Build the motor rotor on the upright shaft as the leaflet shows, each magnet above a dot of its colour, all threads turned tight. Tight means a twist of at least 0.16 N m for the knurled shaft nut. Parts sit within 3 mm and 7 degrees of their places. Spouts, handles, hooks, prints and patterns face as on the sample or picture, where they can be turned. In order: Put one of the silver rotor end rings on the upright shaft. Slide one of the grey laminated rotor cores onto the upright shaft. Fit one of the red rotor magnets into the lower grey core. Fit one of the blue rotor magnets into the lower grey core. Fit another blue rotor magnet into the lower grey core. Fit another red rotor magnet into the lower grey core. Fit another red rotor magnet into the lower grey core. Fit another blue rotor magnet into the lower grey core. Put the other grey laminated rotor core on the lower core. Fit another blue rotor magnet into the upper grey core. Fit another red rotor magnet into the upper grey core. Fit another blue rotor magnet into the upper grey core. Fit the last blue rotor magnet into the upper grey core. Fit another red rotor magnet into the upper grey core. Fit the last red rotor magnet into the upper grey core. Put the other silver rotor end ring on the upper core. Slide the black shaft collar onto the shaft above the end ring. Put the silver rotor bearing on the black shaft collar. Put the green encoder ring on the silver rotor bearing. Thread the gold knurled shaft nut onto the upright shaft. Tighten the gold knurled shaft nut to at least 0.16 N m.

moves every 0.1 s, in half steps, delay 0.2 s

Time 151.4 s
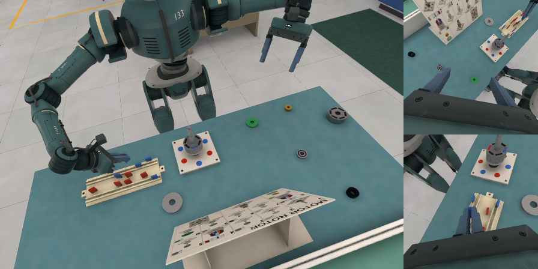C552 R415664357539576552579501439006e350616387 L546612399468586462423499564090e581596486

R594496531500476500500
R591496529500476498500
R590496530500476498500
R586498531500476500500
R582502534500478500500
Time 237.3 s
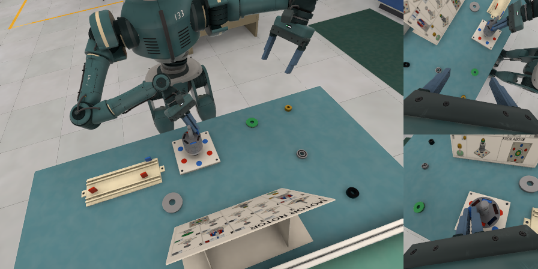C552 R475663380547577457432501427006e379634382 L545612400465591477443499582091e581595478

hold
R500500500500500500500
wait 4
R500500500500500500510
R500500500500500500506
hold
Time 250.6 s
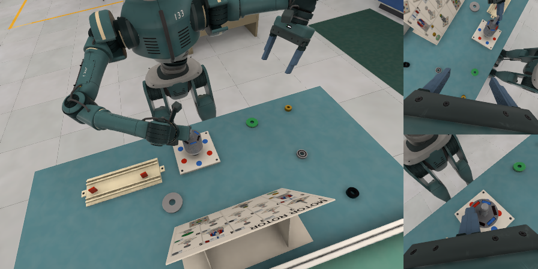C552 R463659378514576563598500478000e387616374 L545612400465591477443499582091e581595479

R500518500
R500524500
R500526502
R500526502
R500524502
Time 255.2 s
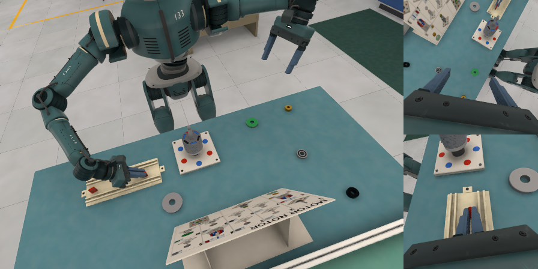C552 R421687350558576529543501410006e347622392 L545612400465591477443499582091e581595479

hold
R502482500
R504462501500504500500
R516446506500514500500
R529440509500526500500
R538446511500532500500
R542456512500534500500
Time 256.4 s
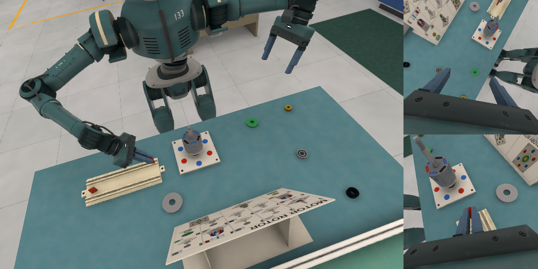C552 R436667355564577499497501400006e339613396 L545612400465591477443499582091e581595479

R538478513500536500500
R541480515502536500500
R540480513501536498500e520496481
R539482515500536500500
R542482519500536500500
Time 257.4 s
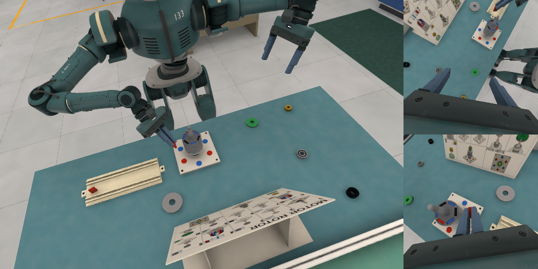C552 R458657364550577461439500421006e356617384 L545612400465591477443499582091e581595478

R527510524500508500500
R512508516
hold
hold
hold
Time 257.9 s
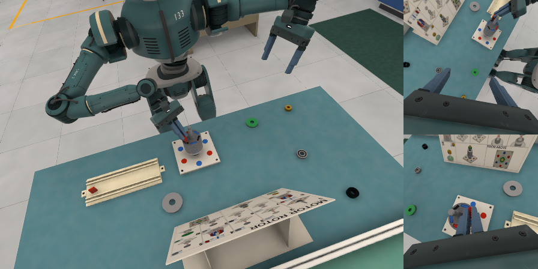C552 R465659369547577457432501427006e365621380 L545612400465591477443499582091e581595478

R500502498
R502506500
R504510501e500498498
R504512501500498500500
R502510500
R500512500
R500512500
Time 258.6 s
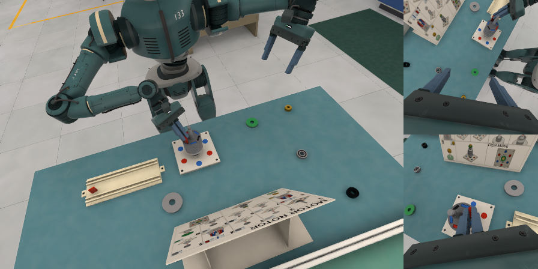C552 R466661369547577457432501426006e366622380 L545612400465591477443499582091e581595479

R500512500
R500514500
R500514500
hold
hold
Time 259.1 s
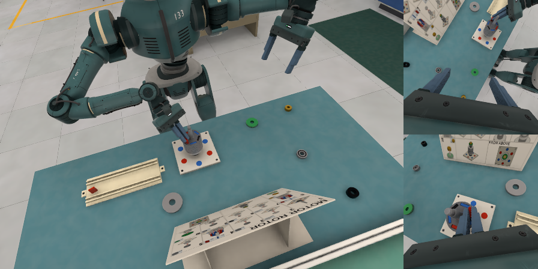C552 R466664369547577457432501426006e365623381 L545612400465591477443499582091e581595479

hold
R500500500500500500500
hold
hold
hold
R500500500500500500510
R500500500500500500506
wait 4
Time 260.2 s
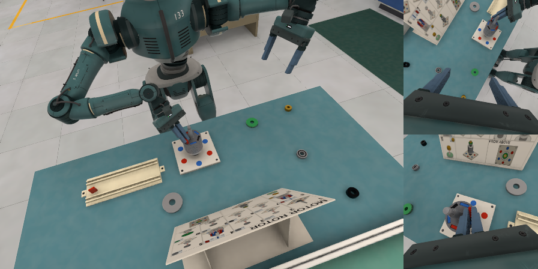C552 R466664369547577457432501426012e365623381 L545612400465591477443499582091e581595479

hold
R500492500
R500484500
R502480500
R502480500
R500488500
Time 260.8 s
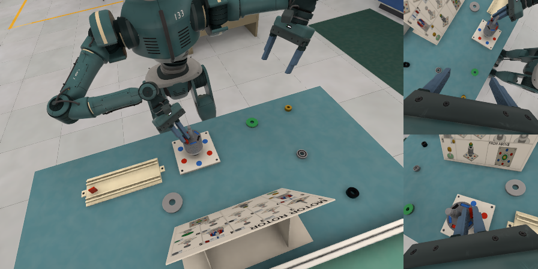C552 R466661369547577457432501426012e366622381 L545612400465591477443499582091e581595479

R500496500
hold
R500500500500500500488
R500500500
hold
hold
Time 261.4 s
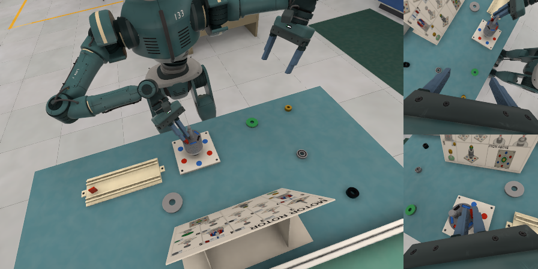C552 R466660369547577457432501426002e366621380 L545612400465591477443499582091e581595479

R500504500
R500512500
R500520500
R500524500
R500528500
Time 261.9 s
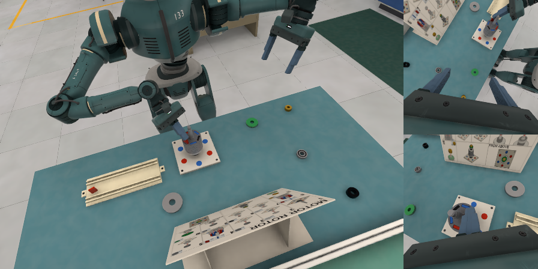C552 R466661369548577457432501426000e366622381 L545612400465591477443499582091e581595479

R500528500
R500524498
hold
hold
hold
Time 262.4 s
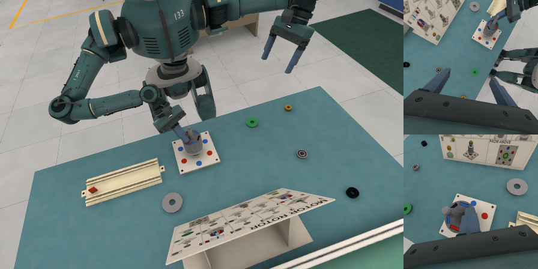C552 R466665369548576457432501426000e365624382 L545612400465591477443499582091e581595479

R486500501503504503500
R469488501503508503536
R449480492500518502500
R432482484500528500500e458482514
R431494478500534500500e461486516
R432500473500538500500
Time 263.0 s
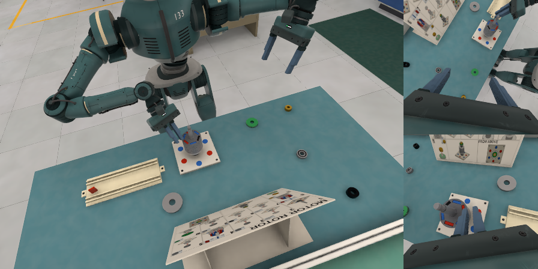C552 R456662368541577452423501436020e359622384 L545612400465591477443499582091e581595479

R434506473500538500500
R436508472500538500500
R438510472500538500500
R438512472500536500500
R438512472500536502500
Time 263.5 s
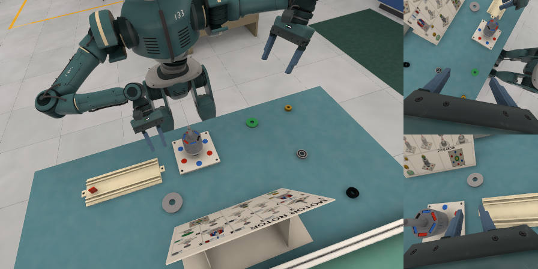C552 R437663360522577440406501467036e351622389 L545612400465591477443499582091e581595479

R436512472500538502500
R436512474500538500500e484494510
R436512474500538500500
R438512474500538500500
R437512476500536500500
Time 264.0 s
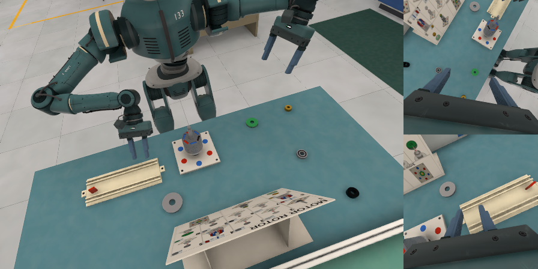C552 R420667353499577437400500502036e346621392 L545612400465591477443499582091e581595479

R437512476500536502500
R437510476500538502500
R439512476500538500500
R439512476500536500500
R437510476500538500500
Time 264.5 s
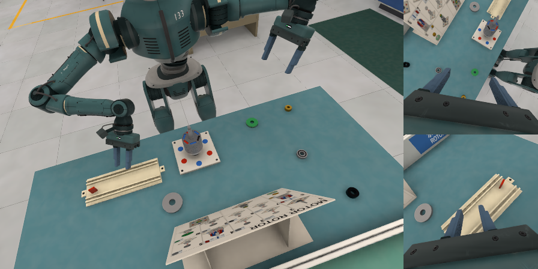C552 R403670346477577441407500536036e342621395 L545612400465591477443499582091e581595478

R437510478500538500500
R439512478500536500500e497496503
R437514478500538502500e498496500
R439514480500538500500e500494498
R441514479500536500500
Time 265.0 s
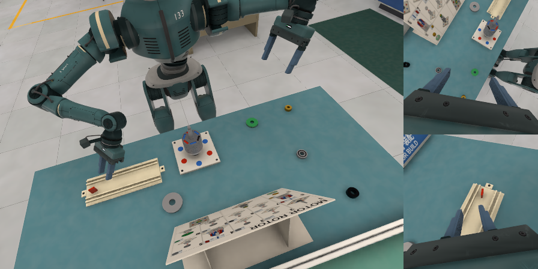C552 R385673340457577453425499566036e341620396 L545612400465591477443499582091e581595479

R441516479500534500500
R446518482500532500500
R462520487498524500500
R480520493500514500500
R491514498500506500500
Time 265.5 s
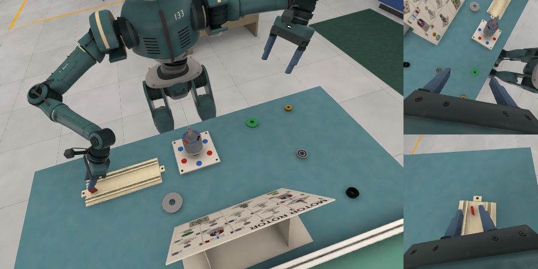C552 R371678336445577468449499586036e341621396 L545612400465591477443499582091e581595479

hold
hold
hold
R501508498500498502483
R501520496
R501526498
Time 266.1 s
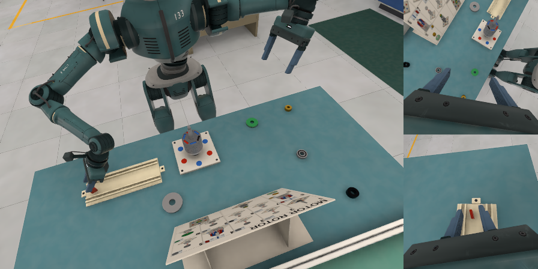C552 R370680335444577469451499587036e342622396 L545612400465591477443499582091e581595479

R501526498
R500522500
R500518500
R500510500
hold
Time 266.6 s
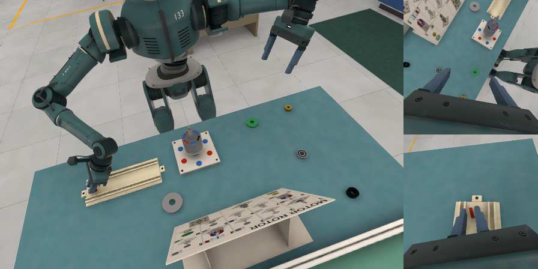C552 R370687335444577469450498587019e344624396 L545612400465591477443499582091e581595479

hold
R500500500500500500481
hold
hold
hold
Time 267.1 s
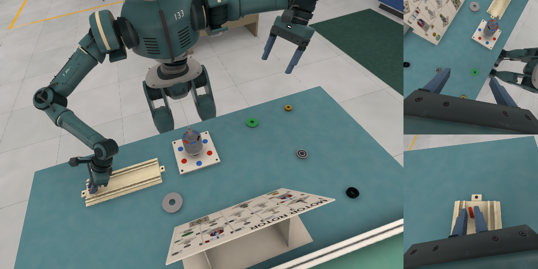C552 R370687335444577469450499587008e344625396 L545612400465591477443499582091e581595479

hold
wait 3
R502480500500494500500
R501458498500486500500
R503432495500476498500
R507418496500468498500
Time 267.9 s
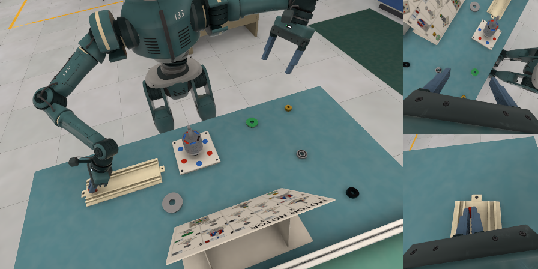C552 R370684335445577467447499585006e342622396 L545612400465591477443499582091e581595479

R512418499500464500500
R519428502500462502500
R525440502500462500500
R530452503500464500500
R534458504500462500500
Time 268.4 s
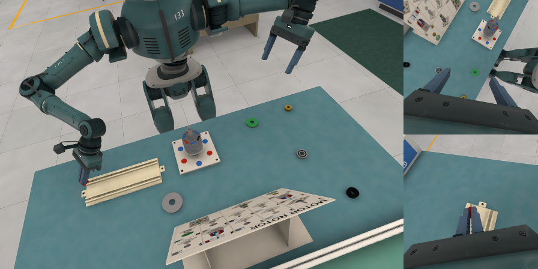C552 R374664334458577452423499564006e334613402 L545612400465591477443499582091e581595479

R536466506500462500500
R539470507500464500500
R543476508500462500500
R545480508500462498500
R546482510500462498500
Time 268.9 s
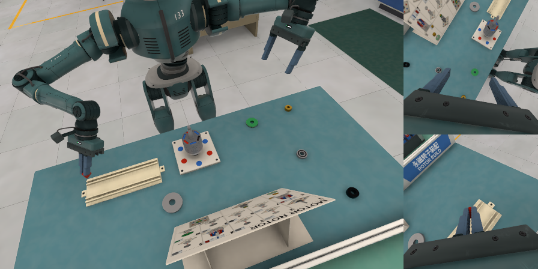C552 R384654335478577440406499534006e330609405 L545612400465591477443499582091e581595479

R546484511500462500500
R548488513500464500500
R548490513500464500500
R550490512500462500500
R548490513500462498500
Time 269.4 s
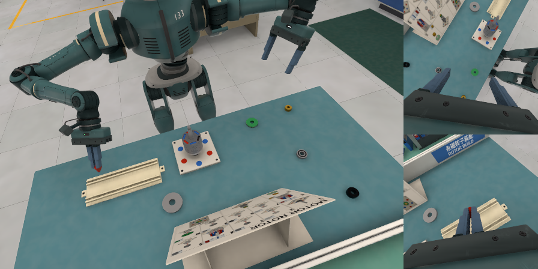C552 R397650338501577437400499498006e329608407 L545612400465591477443499582091e581595479

R551490514500462498500
R549490515500462500500e503492495
R549490515500462500500
R549490515500462500500
R549490515500462500500
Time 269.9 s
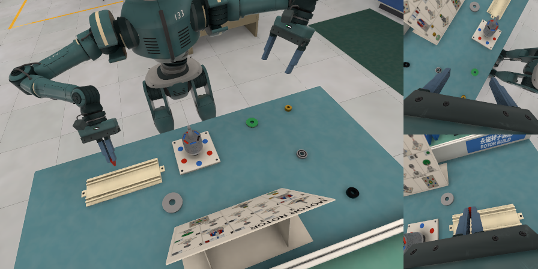C552 R410647342523577441407500463006e329606406 L545612400465591477443499582091e581595479

R547490515500462498500
R547490517500462498500
R547490517500464500500
R547490515500464500500
R547490517500462500500
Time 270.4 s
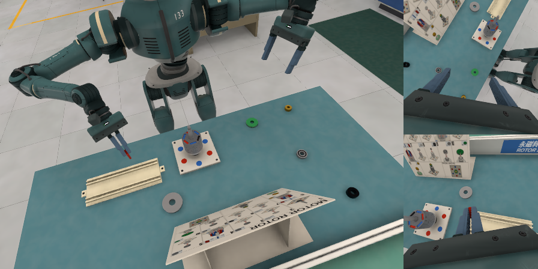C552 R425644347545577455428500430006e332607403 L545612400465591477443499582091e581595479

R543492516500464500500
R527494510500478500500
hold
hold
hold
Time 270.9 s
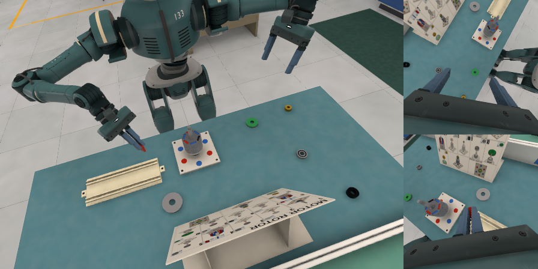C552 R434642350554577467447501415006e336609398 L545612400465591477443499582091e581595479

hold
R518498508500484500500
R539494517500468500500
R548490519500462500500
R545488518500462500500
R544488518500462500500e530502472
